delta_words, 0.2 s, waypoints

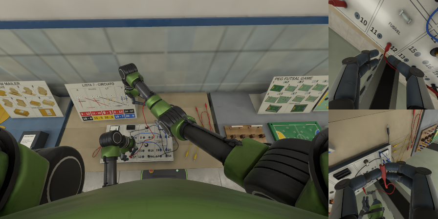R -123 695 405, 53 80 -29, 83 -55 -1, 6, tips 0 -12 128, 12 11 130, -12 12 130. L -211 802 111, -11 93 -35, 79 29 53, 19, tips 0 18 145, 12 -18 146, -12 -17 146. Base. Head 0 62. Camera 905, 0 88 47, 100 0 0

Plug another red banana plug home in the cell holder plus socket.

R right 0 close 6t500505498i500495497m500496498 L left 3 up 39 away 13 tipaway 3 cw 3 open 4t500502500i500498500m500497500 B500500500
